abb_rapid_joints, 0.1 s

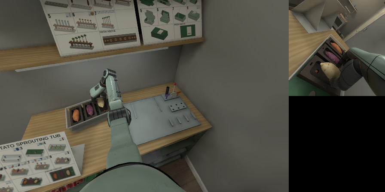R joints -3 55 48 38 -94 -93, 784 159 138, 20 3 -98, -14 99 1, 26, tips 19 25 149, 19 87 150, 8 54 76, -13 52 68. Torso joints 676. Base. Camera 108 -21 798, 68 -19 -71, -27 -96 0
MoveAbsJ [-2.7,54.8,47.9,38.3,-94.1,-93.5], vmax, fine, tool0;
g_MoveTo 26.2;
Set_thumb [19.3,25.3,148.6];
Set_index [19.5,86.8,149.8];
Set_middle [8.3,54.3,75.9];
Set_ring [-13.3,52.0,67.6];
Set_torso [676.0];
Set_base [0.0,0.0,0.0];

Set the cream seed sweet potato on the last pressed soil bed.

MoveAbsJ [-2.6,54.5,48.0,38.4,-93.8,-93.7], vmax, fine, tool0;
g_MoveTo 11.1;
Set_thumb [21.1,48.4,143.4];
Set_index [22.8,64.6,144.6];
Set_middle [8.4,53.5,76.4];
Set_ring [-13.3,52.1,67.6];
